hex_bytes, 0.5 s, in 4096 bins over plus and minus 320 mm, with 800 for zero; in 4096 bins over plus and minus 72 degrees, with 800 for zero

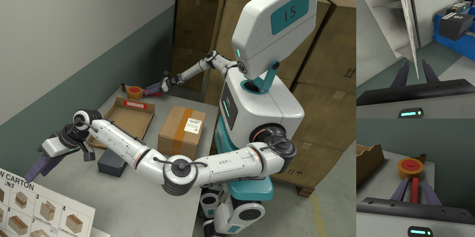R -134 867 1373, -86 50 9, 10 -1 100, 50. L -380 615 433, -64 74 -23, -29 -50 -82, 45. Base. Camera 911, 6 62 78, 99 -10 0

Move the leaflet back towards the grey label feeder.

93F8056178098DC7FD9C48B17D99438037FC805A5B800800800
